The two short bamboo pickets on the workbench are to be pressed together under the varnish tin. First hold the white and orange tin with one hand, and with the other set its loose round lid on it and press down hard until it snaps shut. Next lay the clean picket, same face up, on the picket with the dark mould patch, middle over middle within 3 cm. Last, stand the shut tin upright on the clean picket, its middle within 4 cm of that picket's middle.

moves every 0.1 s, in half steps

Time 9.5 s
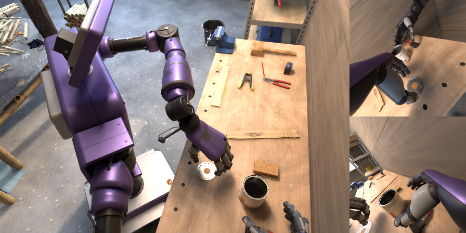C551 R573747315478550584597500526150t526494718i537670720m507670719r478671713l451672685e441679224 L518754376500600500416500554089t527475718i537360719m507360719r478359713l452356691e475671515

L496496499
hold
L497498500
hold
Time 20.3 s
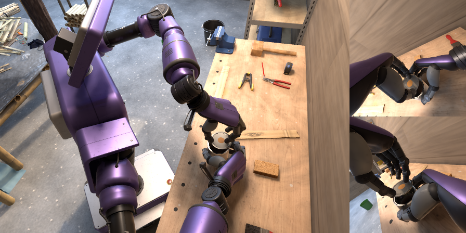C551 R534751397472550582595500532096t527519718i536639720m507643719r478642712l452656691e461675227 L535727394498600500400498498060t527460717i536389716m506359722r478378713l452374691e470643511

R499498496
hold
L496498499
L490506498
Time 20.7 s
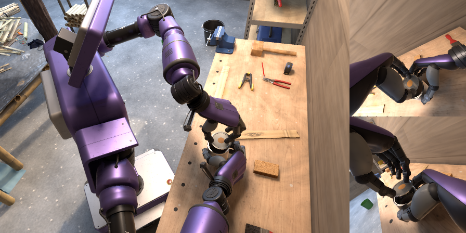C551 R534751397471550582594500533096t527519718i536639720m507643719r478642712l452656691e461676227 L535727394499600500400499498060t527460717i536389716m506359722r478378713l452374691e470643511

L486516497
L486520497
L489518497
L492516497
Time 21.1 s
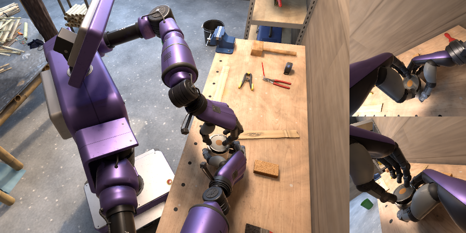C551 R534751397471550582594500533096t527519718i536639720m507643719r478642712l452656691e462676227 L532732394499600500400499499060t527460717i536389716m506359722r478378713l452374691e471645511

L494514497
L497510500e503512509
Rt501530497i501484498m500492499 L497508500
hold
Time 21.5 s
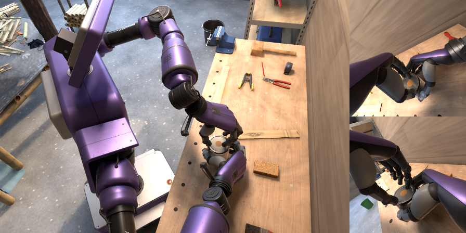C551 R534751397471550582594500533096t527519718i536639720m507643719r478642712l452656691e462676227 L532734394499600500400499498060t527460717i536390716m506359722r478378713l452374691e471646511

hold
hold
hold
L497498500
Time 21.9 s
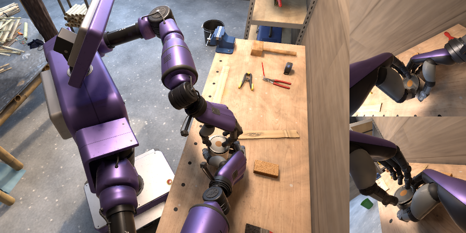C551 R534751397471550582594500533096t527519718i537639720m507643719r478642712l452656691e462676227 L532734394499600500400499498060t527460717i536390716m506359722r478378713l452374691e471646511

hold
hold
hold
Lt497514500m500490500
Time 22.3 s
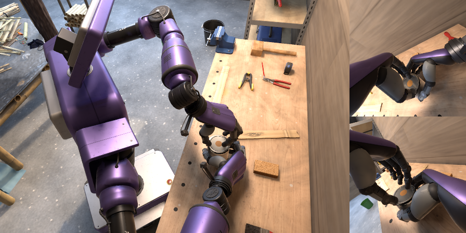C551 R534751397471550582594500533096t527519718i537639720m507643719r478642712l452656691e462676227 L532734394499600500400499499060t527460717i536390716m506359722r478378713l452374691e471646511

Lt496519499m500489501
Lt496521499m500487501
Lt499507500m500490500
Lt500495501m500498498
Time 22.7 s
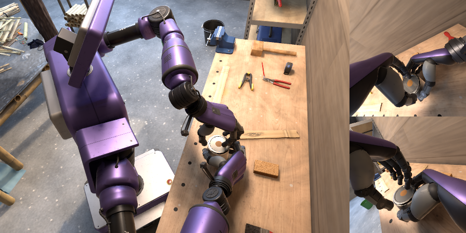C551 R534751397471550582594500533096t527519718i537639720m507643719r478642712l452656691e461676227 L532734394499600500400499499084t523478716i536390716m506346722r478378713l452374691e471646511

Lt501492501m501500498
Lt500494501m501502498
hold
hold
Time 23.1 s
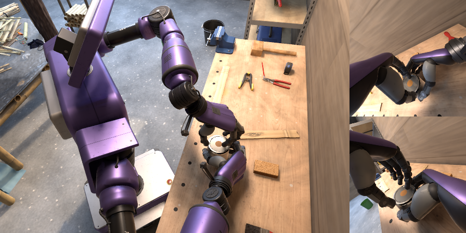C551 R534751397471550582594500533096t527519718i537639720m507643719r478642712l452656691e461676227 L532734394499600500400499499076t524471717i536390716m507348720r478378713l452374691e471646511

hold
L497492497
L496486499
L499486501
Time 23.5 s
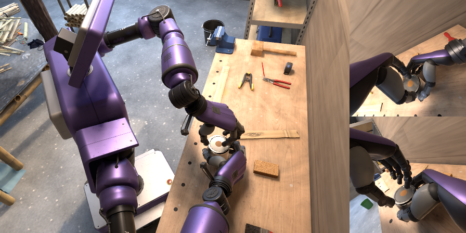C551 R534751397471550582594500533096t527519718i537639720m507643719r478642712l452656691e461676227 L532732394499600500400499499076t524471717i536390716m507348720r478378713l452374691e471645511

L499490504
hold
hold
hold
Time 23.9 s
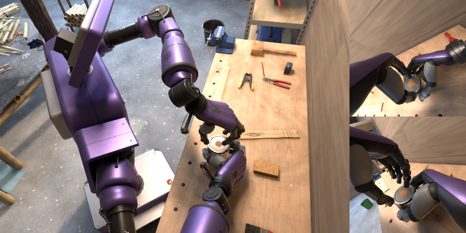C551 R534751397471550582594500533096t527519718i537639720m507643719r478642712l452656691e461676227 L532731394499600500400499499076t524471717i536390716m507348720r478378713l452374691e470645512

Lt502485501i500505501m500510500
Lm499506502
Lt502484500i500503501m499506502
Lt502487500i501497502m499506502
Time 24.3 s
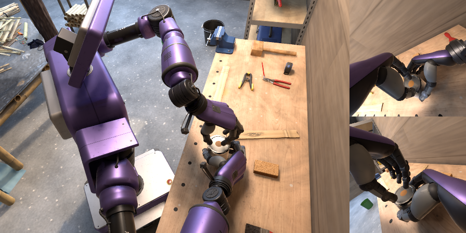C551 R534751397471550582594500533096t527519718i537639720m507643719r478642712l452656691e461676227 L532731394499600500400499498054t526454718i536394718m506355722r478378713l452374691e470645511

Lm500508501
Lm500509500
Lt500498499i500499500m500509499
Lm500510499
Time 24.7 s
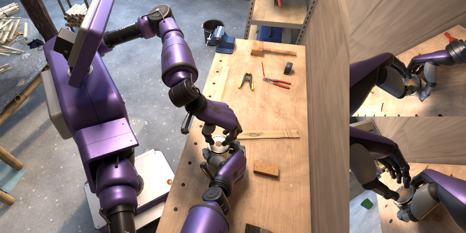C551 R534751397471550582594500533096t527519718i537639720m507643719r478642712l452656691e461676227 L532731394499600500400499499042t527446718i537390719m506367722r478378713l452374691e470645511

Lm500509499
Lm500508499
Lm500508499
Lm501508499
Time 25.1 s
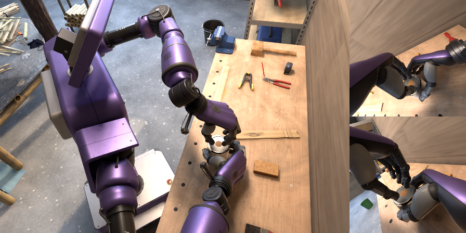C551 R534751397471550582594500533096t527519718i537639720m507643719r478642712l452656691e461676227 L532731394499600500400499499036t527446717i537390719m506378720r478378713l452374691e470645511

Lm501508499
L492504500m501508499
L487508498m500508499
L489512497
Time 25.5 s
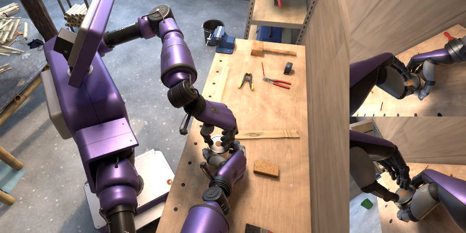C551 R534751397471550582594500533096t527519718i537639720m507643719r478642712l452656691e461676227 L531733394499600500400499498031t527446717i537390719m507388719r478378713l452374691e471645512

L493512498
L497516500
L497520500t500501501i500499501
L494526500i500498501m500499501
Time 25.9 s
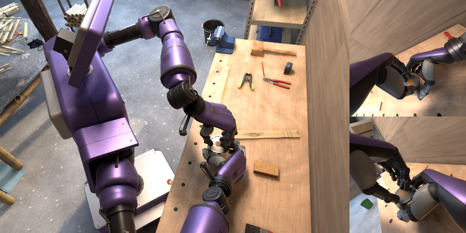C551 R534751397471550582594500533096t527519718i537639720m507643719r478642712l452656691e462676227 L531734395499600499400499498030t527447718i537391719m507390719r478378713l452374691e471646512

L494532500t500499501i499498501m500499502
L494536500i499496501m500498502
L494538497t500499500
Li500495502
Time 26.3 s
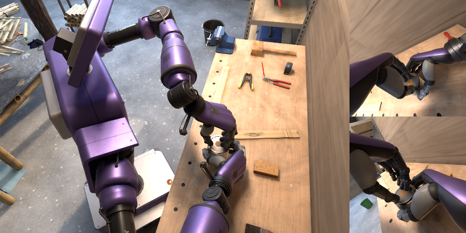C551 R534751397471550581594500533096t527519718i537639720m507643719r478642712l452656691e462675227 L531734394499600499400499498030t526446718i536391719m507390719r478378713l452374691e471647512

L494538500
hold
Lt500501500i501498500m500499500
Li502496500
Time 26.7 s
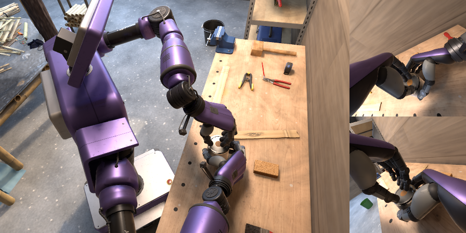C551 R534751397471550581594500533096t527519718i537639720m507643719r478642712l452656691e462675227 L531734395499600499400499498030t526447717i536391719m507390719r478378713l452374691e471647513

Li502495500m501498500
Li502494501
L493542498t499500501i501496502m500497502e504518504
L494544497i500500501m499498502e506522500
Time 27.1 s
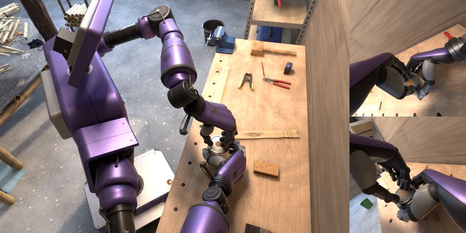C551 R534751397471551581594500533096t527519718i537639720m507644719r478642712l452656691e462675227 L531734395499600499400499498030t527446717i538390718m508389718r478378713l452374691e471646512

hold
hold
L493546498
hold
hold
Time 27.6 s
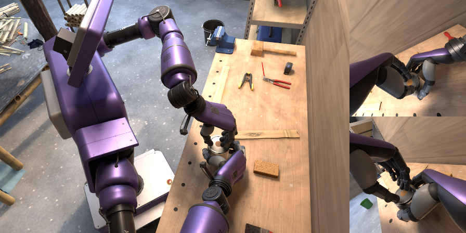C551 R534751397471551581594500533096t527519718i537639720m507644719r478642712l452656691e462675227 L531734395498600499400498498030t526446718i537391719m507390718r478378713l452374691e471647512

L494534497
L494522497
L494512497
L494500497t499501500i499499501m500500501
